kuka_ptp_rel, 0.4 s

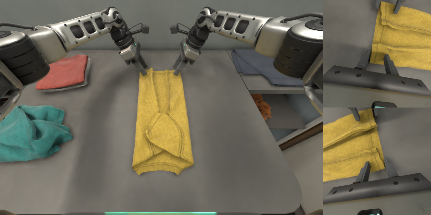R joints 87 13 -101 41 -59 70 -68, 605 -64 808, 0 43 -91, 100 1 0, 41. L joints 83 15 -89 42 -71 74 -67, 604 76 809, 0 -43 -90, -100 0 0, 41. Torso joints 306. Base. Head 0 53. Camera 115 0 1171, 61 0 -80, 0 -100 0

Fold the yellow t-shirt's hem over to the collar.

R: PTP_REL {A1 -0.42, A2 -0.37, A3 -0.02, A4 -0.51, A5 -0.06, A6 -0.24, A7 -0.23}
L: PTP_REL {A1 -0.17, A2 -0.75, A3 -0.23, A4 -0.94, A5 -0.26, A6 0.00, A7 -0.15}
